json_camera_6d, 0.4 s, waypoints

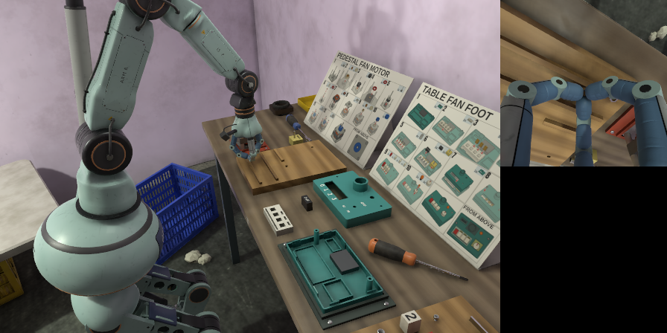R -1 -26 1208, 9 86 50, -26 -46 85, 5, tips 0 -10 132, 10 6 132, -9 5 132. Base. Camera 633, -9 -86 -50
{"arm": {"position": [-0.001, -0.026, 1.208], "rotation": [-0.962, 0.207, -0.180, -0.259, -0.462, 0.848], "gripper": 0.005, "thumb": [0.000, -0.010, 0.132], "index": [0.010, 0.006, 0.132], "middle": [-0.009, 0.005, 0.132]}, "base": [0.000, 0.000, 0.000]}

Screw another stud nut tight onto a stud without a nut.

{"arm": {"position": [-0.036, -0.155, 1.282], "rotation": [-0.940, 0.243, -0.241, -0.329, -0.447, 0.832], "gripper": 0.000, "thumb": [0.000, -0.007, 0.131], "index": [0.005, 0.003, 0.129], "middle": [-0.004, 0.002, 0.129]}, "base": [0.000, 0.000, 0.000]}
